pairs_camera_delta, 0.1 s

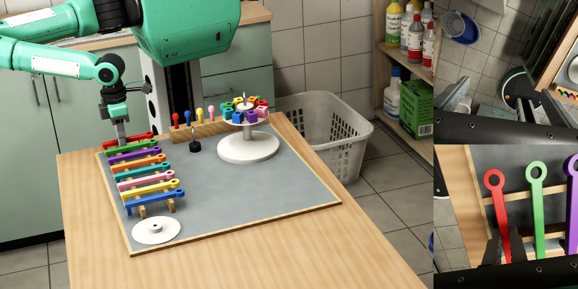R -263 -12 1993, 9 89 45, 30 41 -86, 13. L 419 -418 1922, 9 88 46, -89 28 -35, 110. Base. Camera 1794, -9 -88 -46

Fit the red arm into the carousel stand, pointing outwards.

R: position x=+0 y=-7 z=-4 grip=-13 | L: position x=+0 y=+0 z=+0 | base forward=+0 left=+0 turn_left=+0.0
